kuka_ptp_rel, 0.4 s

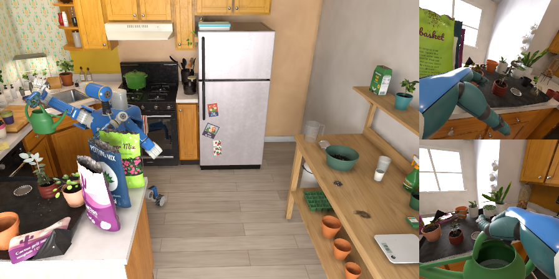R joints 123 86 -68 102 -75 72 -102, 508 -159 386, 23 63 -74, 97 -22 12, 0, tips 55 68 101, 20 43 78, 4 42 51. L joints 34 68 25 137 77 -89 101, 455 223 237, 44 -73 -53, -87 -48 -6, 96, tips 15 12 123, 21 -106 124, 4 -106 125. Torso joints 456. Base. Camera 1736 1565 1150, -81 -33 -48, -38 93 0

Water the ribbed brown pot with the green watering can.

R: PTP_REL {A1 0.12, A2 -0.17, A3 -0.01, A4 0.02, A5 -0.10, A6 0.08, A7 0.18}
L: PTP_REL {A1 -0.25, A2 -0.13, A3 0.34, A4 -0.03, A5 0.07, A6 -0.04, A7 -0.20}
SET_base({forward 0.9, left -20.2, turn_left -2.07})
